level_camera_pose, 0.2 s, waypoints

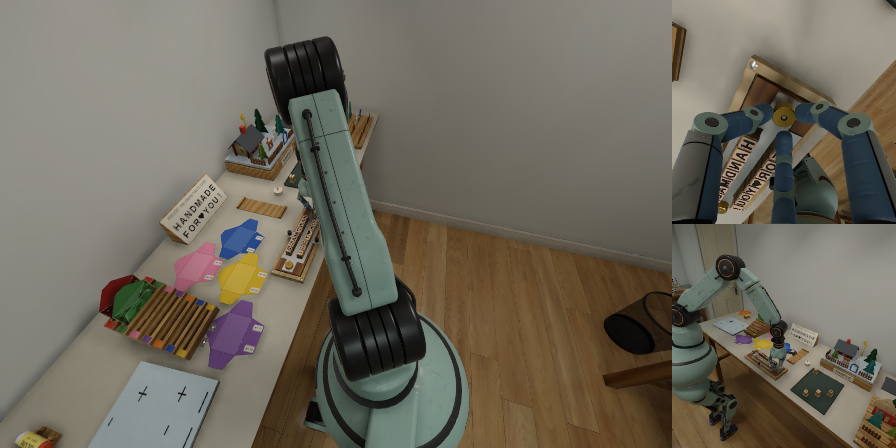R -76 673 626, 0 100 0, 96 0 -30, 25, tips 0 -20 147, 18 10 146, -18 10 146. Base. Head -73 51. Camera 728, 0 77 64, 100 0 0
R481668406500600500596500470025t500500500i500500500m500500500 B500500500 E500500

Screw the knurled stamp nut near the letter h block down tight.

R481668406500600500598500519025
